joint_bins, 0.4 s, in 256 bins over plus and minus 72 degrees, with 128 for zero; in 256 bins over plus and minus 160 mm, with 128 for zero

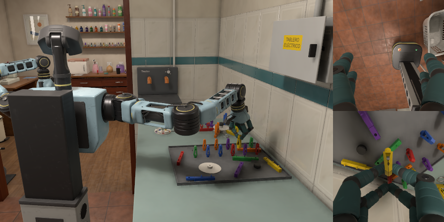R joints 92 123 -81 88 -95 81 104, 225 -731 145, 22 -24 -94, 75 66 1, 6, tips 19 -11 130, 19 11 131, -19 5 128, -19 -5 128. L joints 138 65 -118 113 113 -98 134, 406 283 226, 0 0 -100, 0 -100 0, 112, tips 19 66 131, 19 -66 131, -19 -66 131, -19 66 131. Torso joints 703. Base. Camera -911 -500 582, 95 10 -28, 10 -100 -1

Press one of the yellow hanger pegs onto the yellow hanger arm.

123 117 130 89 125 120 125 0 128 128 128 128 128 128 128 128 128 128 128 128 128 128 128 128 128 128 128 255 128 128 128 128 128 128 128 128 128 128 128 128 128 128 128 128
